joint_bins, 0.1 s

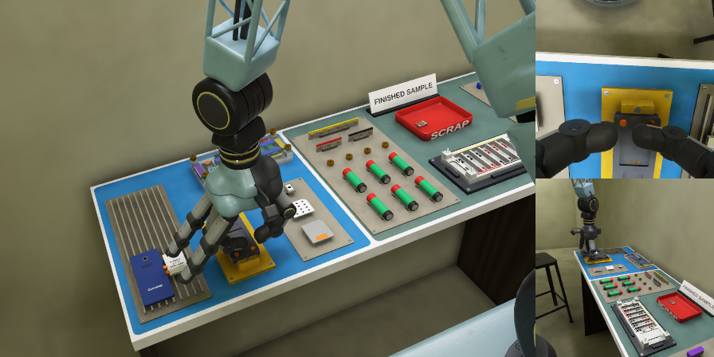R joints -4 39 10 125 -21 18 -59, 569 105 47, 0 -1 -100, 0 100 -1, 12, tips 0 -19 158, 30 122 159, 0 17 160, -30 125 157. Torso joints 549. Base. Camera -24 287 670, 73 -28 -62, -40 -91 -7

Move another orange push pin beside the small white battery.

128 129 127 128 127 127 128 20 128 128 128 128 128 128 128 128 128 128 128 128 128 128 128 128
